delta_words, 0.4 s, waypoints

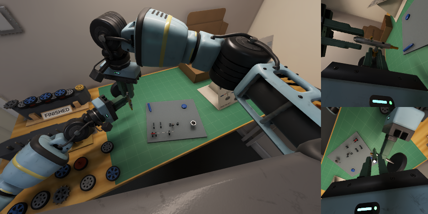R -122 320 330, 0 100 -1, -97 0 24, 19. L -140 366 354, 70 0 72, 0 100 0, 13. Base. Head -11 50. Camera 1344, 0 77 64, 100 0 0

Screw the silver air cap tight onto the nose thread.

R near 1 ccw 48 L right 1 up 2 near 1 tipaway 1 close 13 B500500500 E500500
